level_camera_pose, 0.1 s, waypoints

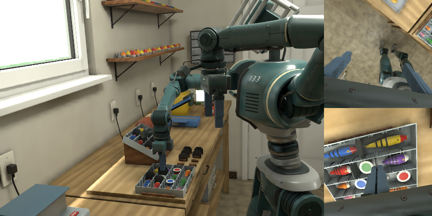R -21 531 1269, 0 100 0, 28 0 96, 1. L 130 227 875, 0 100 0, -8 0 100, 110. Base. Camera 603, -1 22 98, 100 5 0
R495633567500600500528500596001 L532557469500600500492500600110 B500500500

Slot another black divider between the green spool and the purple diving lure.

R495635567501600499529500596000
